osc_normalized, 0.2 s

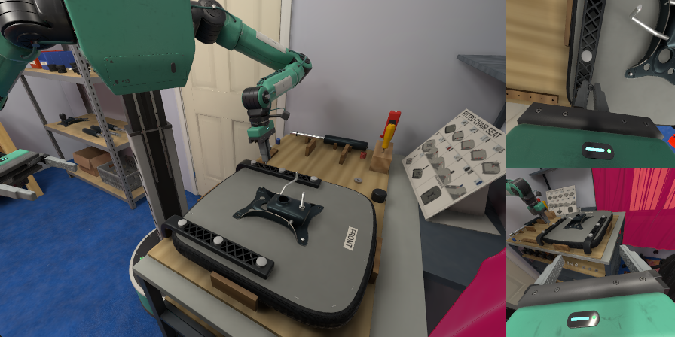R 292 -317 229, 63 73 -26, 76 -65 -1, 110. L 389 270 143, 19 8 -98, 40 -92 0, 12. Base. Camera 947 -195 523, -70 51 -51, 59 80 -1

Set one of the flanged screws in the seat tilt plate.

[0.002, -0.002, -0.001, 0.000, 0.000, 0.000, -1.00, 0.188, -0.227, 0.007, 0.000, 0.000, 0.000, 1.00, 0.000, 0.000, 0.000]
